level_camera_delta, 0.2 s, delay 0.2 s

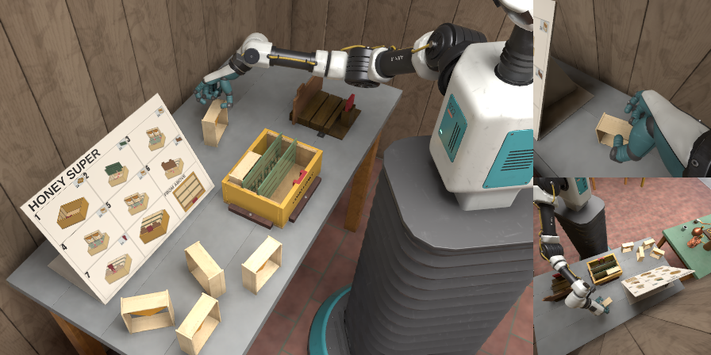R -159 1044 1173, -13 88 -46, -96 0 28, 28, tips 16 17 107, 16 77 108, 6 43 74, -10 40 66, -22 39 59. Base. Camera 1163, 0 76 65, 100 0 0

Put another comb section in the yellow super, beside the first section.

R502508502500500500499t500500500i499500500m500500500r500500500l500500500
